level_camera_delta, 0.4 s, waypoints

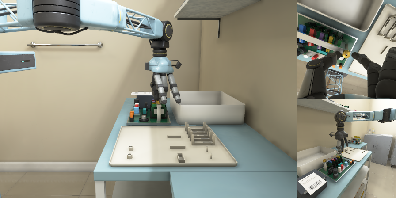R 47 205 1042, 0 100 1, 33 1 -94, 32, tips 0 -29 176, 30 123 159, 0 26 178, -30 125 157. Camera 321, 0 20 98, 100 0 0

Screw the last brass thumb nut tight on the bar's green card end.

R500501500500502500494t500504500i500502498m500497500r500500500
